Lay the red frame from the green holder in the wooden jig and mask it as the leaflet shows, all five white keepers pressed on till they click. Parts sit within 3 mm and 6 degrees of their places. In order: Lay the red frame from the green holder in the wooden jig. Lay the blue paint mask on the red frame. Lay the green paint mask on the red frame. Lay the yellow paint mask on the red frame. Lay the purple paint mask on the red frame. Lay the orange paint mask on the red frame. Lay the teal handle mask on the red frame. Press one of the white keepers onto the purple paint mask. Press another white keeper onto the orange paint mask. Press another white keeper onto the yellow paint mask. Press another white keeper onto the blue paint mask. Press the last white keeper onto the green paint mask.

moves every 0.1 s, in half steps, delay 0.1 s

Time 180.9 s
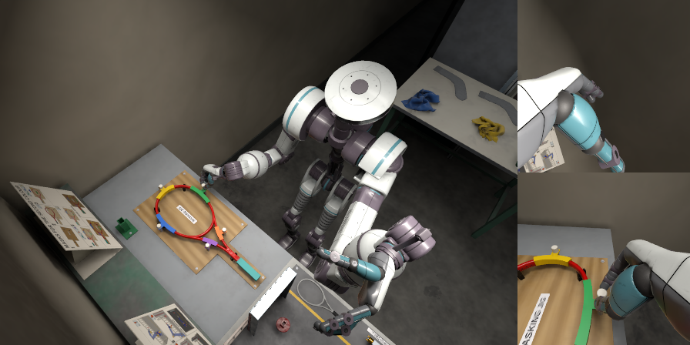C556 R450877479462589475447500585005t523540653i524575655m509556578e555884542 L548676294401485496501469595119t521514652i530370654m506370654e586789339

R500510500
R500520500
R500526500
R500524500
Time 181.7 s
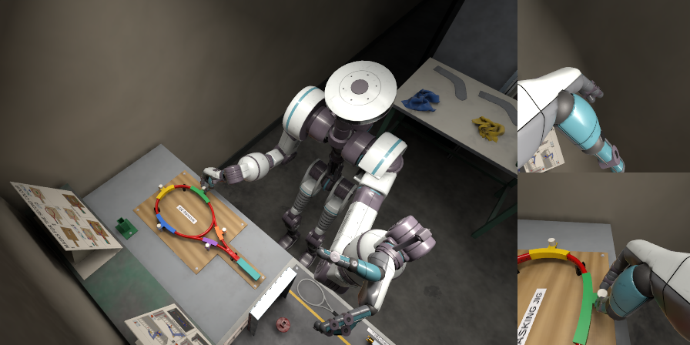C556 R449884479461589476448500585005t521540653i524575655m509556578e559884542 L548676294401484496501469595119t521514652i530370654m506370654e586789339

R500518500t501510497i502489496m500500501
R500520500t501513497i502487496
Rt501515496i502486495
Rt501517495i502484495
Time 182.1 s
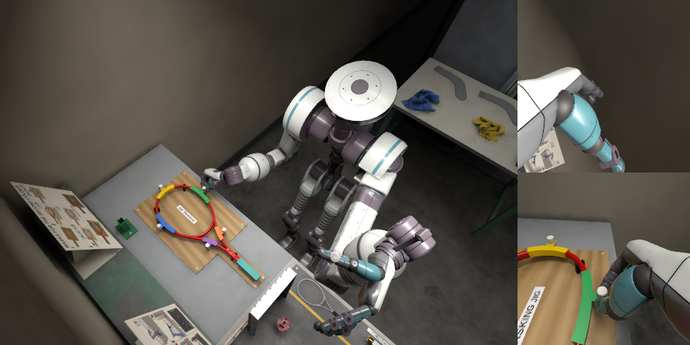C556 R450886479461589476448500585004t522540653i524573654m509556579e561884543 L548676294401485496501469595119t521514652i530370654m506370654e586789339

R499508498t502519494i503482494
R499508498502500499500t502520493i503481493
hold
hold
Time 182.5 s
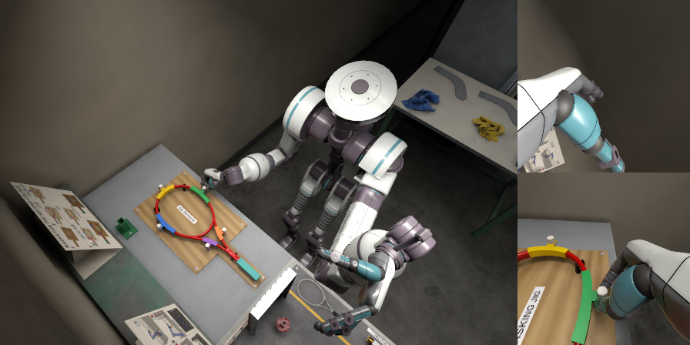C556 R450886479461589476447500585004t522540653i524574654m509556579e561884543 L548676294401484496501469595119t521514652i530370654m506370654e586789339

hold
R498510499
R498512499
R500514500
hold
R498514499499500498500
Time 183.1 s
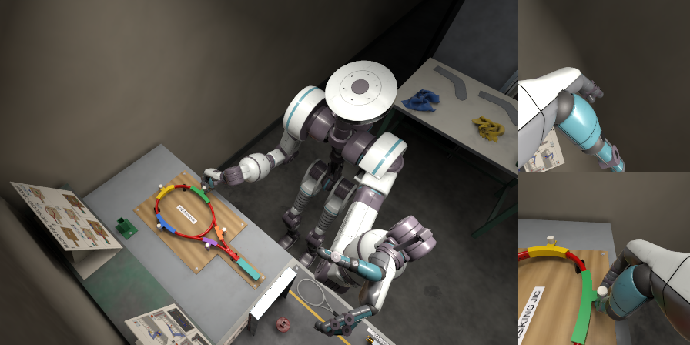C556 R450886479460589476447499585004t522540652i524573654m509556579e561884543 L548676294401484496501469595119t521514652i530370654m506370654e586789339

hold
hold
R499506498t501515496i502486495e490498509
R499498498t501505499i501495499e480494516
R498496499t500499500i500500499e484496511
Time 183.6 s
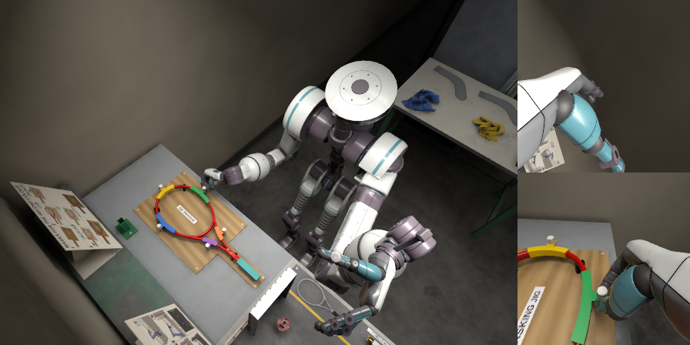C556 R450886479461589476447500585004t521540652i524574654m509556579e560884544 L548676294401484496501469595119t521514652i530370654m506370654e586789339

R498492499i500501500
R500490500t500499500
R500486500
R500484500t501497500i500502500
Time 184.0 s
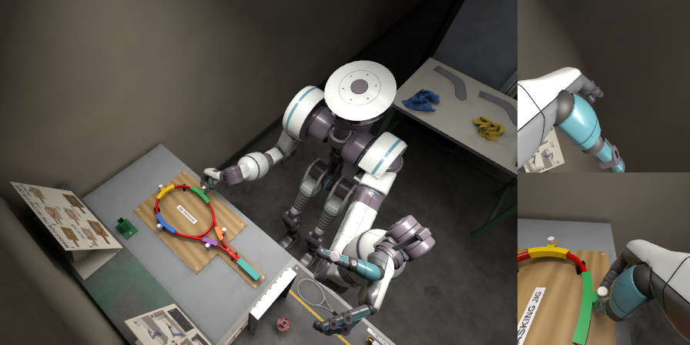C556 R449885479461589476447500585007t521538653i524576654m509556579e558883545 L548676294401484496501469595119t521514652i530370654m506370654e586789339

R498480501t501496500i500503500
R498478501
R498480501t500499500i499504500m500499506
R498490501m500498509
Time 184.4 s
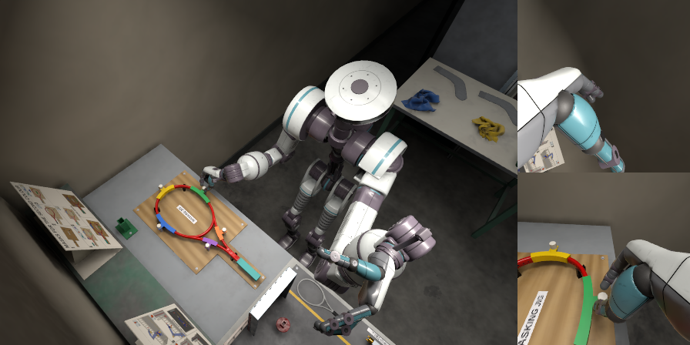C556 R449881479461589476447500585012t522535653i524578654m509556579e556884544 L548676294401484496501469595119t521514652i530370654m506370654e586789339

R500496500i499503500m499498509
Rt500499500m499500506
Rm500501504
Rt499501500i500499500m500501504
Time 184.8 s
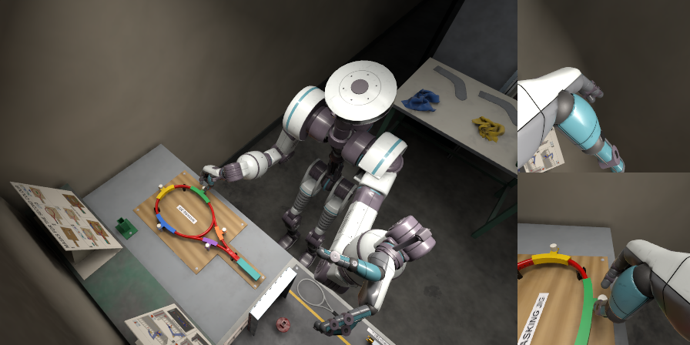C556 R449879479461589476447500585013t522534653i523582655m509553588e555884543 L548676294401484496501469595119t521514652i530370654m506370654e586789339

Rt499504500i500496500
hold
R500502500i500496500
Rt500503500i500496500
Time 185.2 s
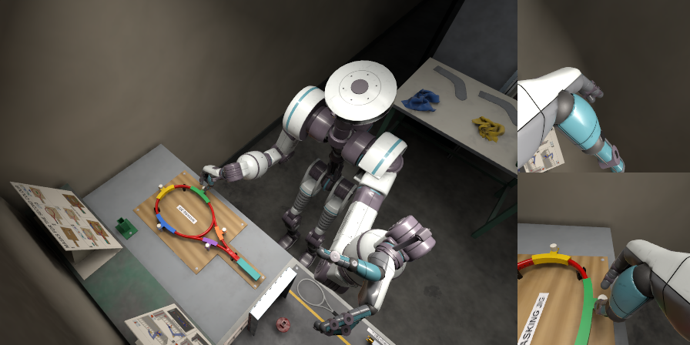C556 R449879479461589476447500585010t521537653i523580655m509554593e555884543 L548676294401484496501469595119t521514652i530370654m506370654e586789339

Ri500496500
Rt500503500i500496500
Rt500503500i500496500
Ri500496500
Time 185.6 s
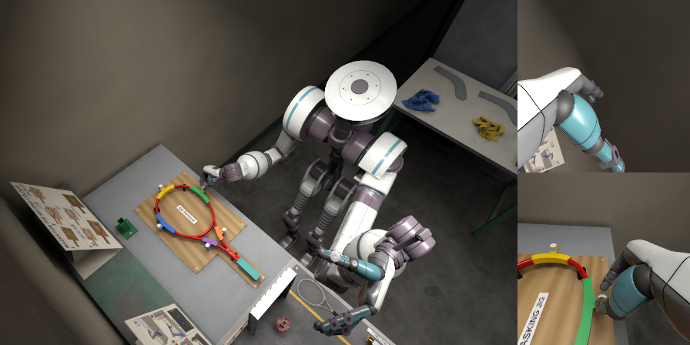C556 R449879479461589476447500585004t521540653i524575655m509554593e555884543 L548676294401484496501469595119t521514652i530370654m506370654e586789339

Rt500503500
Rt500503500i500498500
hold
Rt500501500i500497499
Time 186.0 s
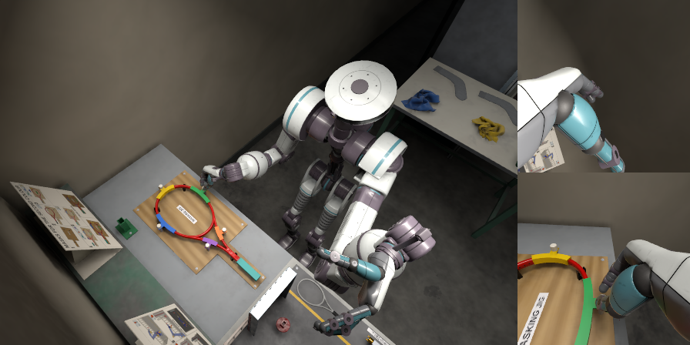C556 R449879479461589476447500585000t521543653i524571655m508554593e556884543 L548676294401484496501469595119t521514652i530370654m506370654e586789339

Rt500505499i501492498m500500498
Rt500501500i500501500m500500501
Rt500502500i500499500m500499500
R500502500t501505499i501496499m500500497
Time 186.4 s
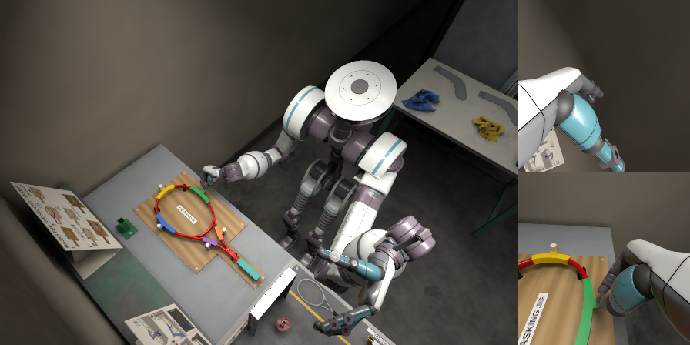C556 R449879479461589476447500585000t521547652i525566654m509554592e556884543 L548676294401484496501469595119t521514652i530370654m506370654e586789339

R500504500t500498500i500502500m500500501
R500506500t500498501m500500501e498498507
R500508500i499504501
R500512500
